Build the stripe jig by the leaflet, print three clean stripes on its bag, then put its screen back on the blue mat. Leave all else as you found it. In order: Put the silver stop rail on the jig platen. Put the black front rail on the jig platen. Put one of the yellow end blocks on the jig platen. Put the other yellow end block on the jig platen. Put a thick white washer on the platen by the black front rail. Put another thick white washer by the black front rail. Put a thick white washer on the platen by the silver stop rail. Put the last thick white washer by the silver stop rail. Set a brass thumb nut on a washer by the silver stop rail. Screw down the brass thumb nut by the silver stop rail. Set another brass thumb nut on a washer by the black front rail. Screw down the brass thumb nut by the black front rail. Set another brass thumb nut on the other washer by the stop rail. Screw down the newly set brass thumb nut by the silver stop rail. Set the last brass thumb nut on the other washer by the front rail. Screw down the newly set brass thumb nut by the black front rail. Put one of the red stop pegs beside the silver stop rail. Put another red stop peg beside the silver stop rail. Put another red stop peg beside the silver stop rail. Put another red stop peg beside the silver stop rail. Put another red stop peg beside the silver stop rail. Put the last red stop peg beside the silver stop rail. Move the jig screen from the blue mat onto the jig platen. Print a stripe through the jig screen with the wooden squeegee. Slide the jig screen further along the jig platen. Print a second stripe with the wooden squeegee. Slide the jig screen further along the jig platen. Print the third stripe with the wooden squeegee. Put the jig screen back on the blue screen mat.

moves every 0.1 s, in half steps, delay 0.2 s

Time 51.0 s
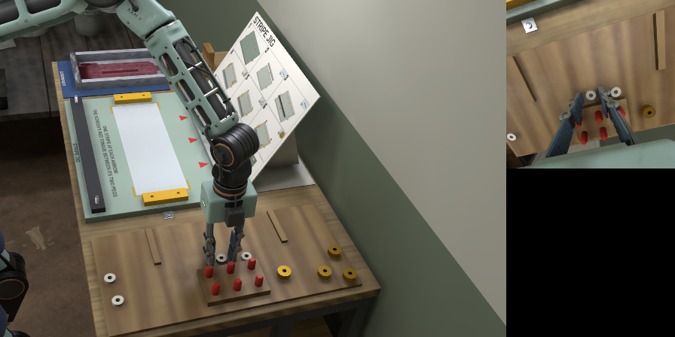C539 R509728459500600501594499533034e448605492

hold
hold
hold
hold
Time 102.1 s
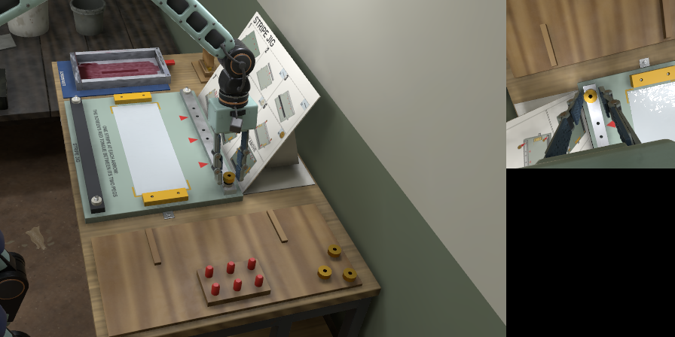C539 R510719513505599487407500464039e439596506

R500500497505420506500
R501500499505404506500
R500500500507400507500
R501500499505400509500
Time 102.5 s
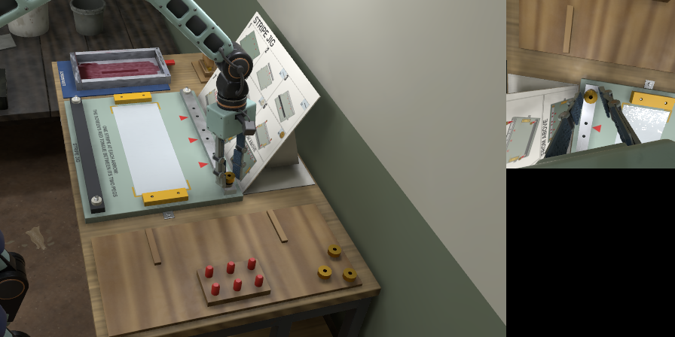C539 R510719512506600493434499425039e440594499

R503500500504398510500
R503500500502408509500
R501502501501424507500e519524446
R500502500501446504500e517524447
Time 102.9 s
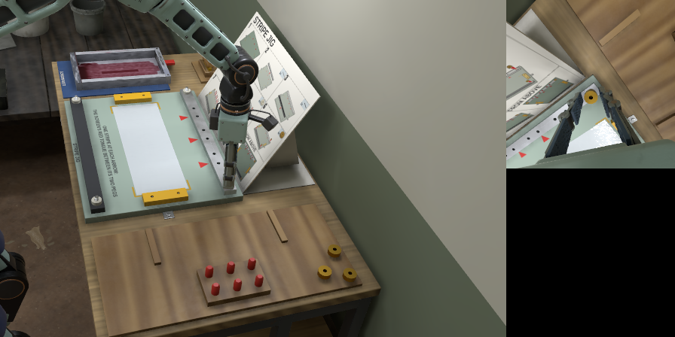C539 R510719512502600500502500400039e444595486

R503500500501474501500
R501498501500494500461
R499500501
hold
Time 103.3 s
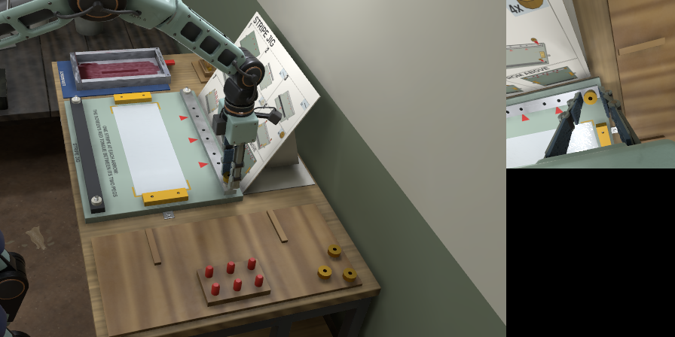C539 R511719512499600501535501406039e447599477

hold
hold
hold
hold
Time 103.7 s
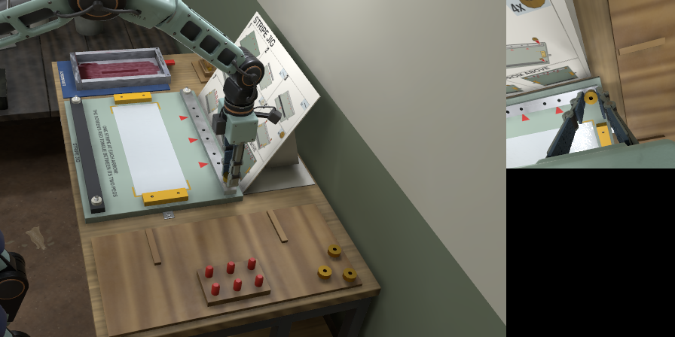C539 R510719512500600501535501406027e447599477

hold
R500500500500526500500e503504489
R500500500500556500500
R500500500500582500500
R500500500500604500500
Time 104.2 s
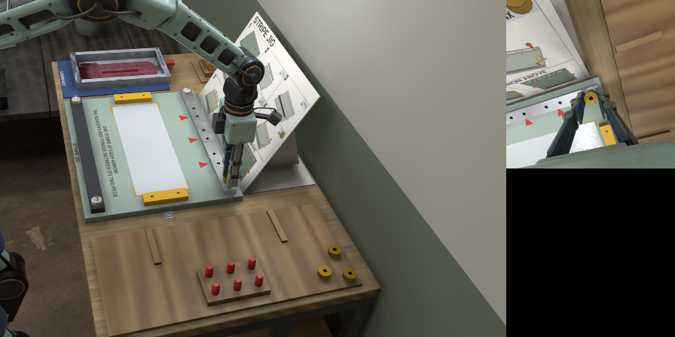C539 R510719512500600501522501402027e448599476

R500500500501614499500
R499500501500614500500
R500500503500612500500
R500500503500614497500
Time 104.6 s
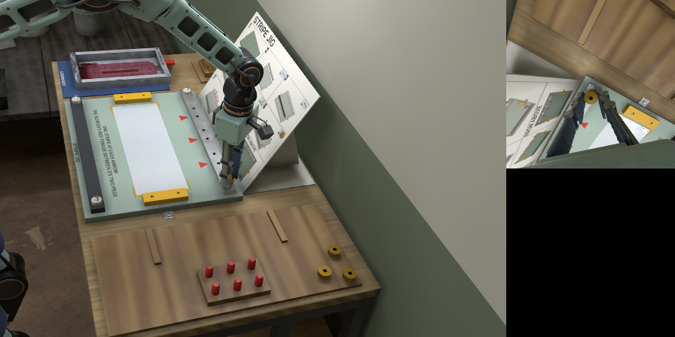C539 R510719512500600501447501415027e446597481

R500500503499614499500
R503500503500612500500
R503500503500612497500
R503500503500612497500
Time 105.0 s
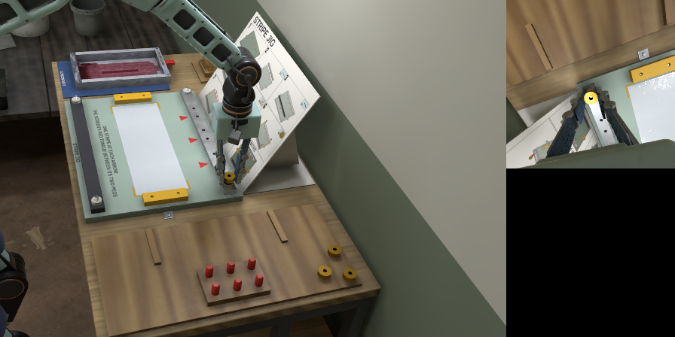C539 R510719512500600500401500486027e444595489

R505500503500612497500
R505502503499612499500
R507502502499614499500
R506502500499614496500
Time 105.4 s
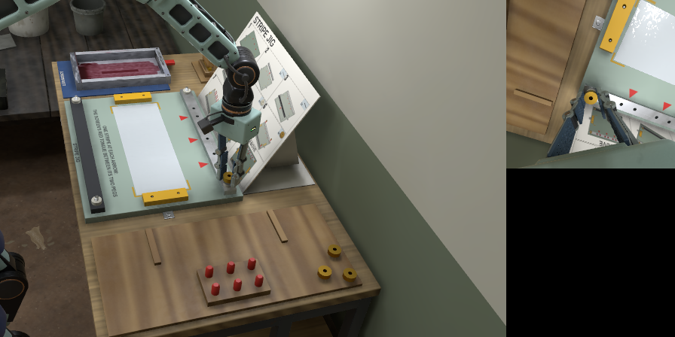C539 R510719512500600500424500565027e442595497

R507502499499614496500
R507502499497614497500
R506502497497612497500
R507502496497614497500e491518541
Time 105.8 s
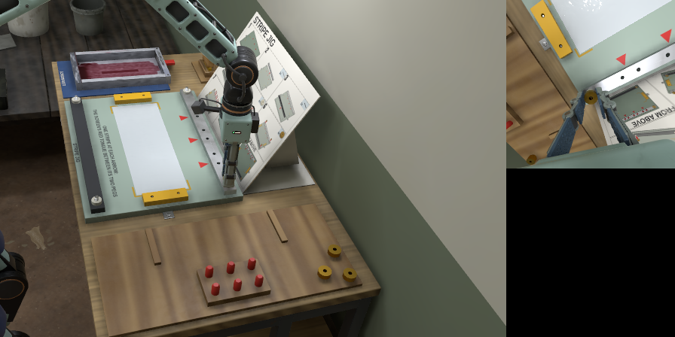C539 R509719513499600500500500600026e440597504

R506502495499616499500e491520538
R506502495499616499500
R505502493496612498500
R505502493496614498500
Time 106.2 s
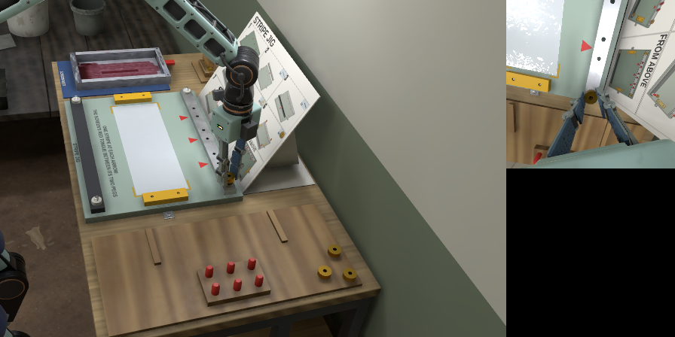C539 R510719513499600500576501565026e438600512

R503502492499614499500
R503502492499616499500
R500502492497616500500
R500502492496616498500
